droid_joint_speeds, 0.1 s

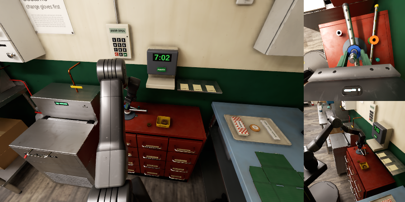R joints 26 60 55 22 59 98, 667 -278 105, 24 24 -94, 72 -70 1, 38. Torso joints 482. Base. Camera -95 -45 756, 68 -40 -62, -51 -86 0

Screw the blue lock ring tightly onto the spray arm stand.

[-0.18, -0.22, 0.56, -0.39, -0.93, 2.13, 0.75, 0.000, 0.000, 0.000, 0.00]
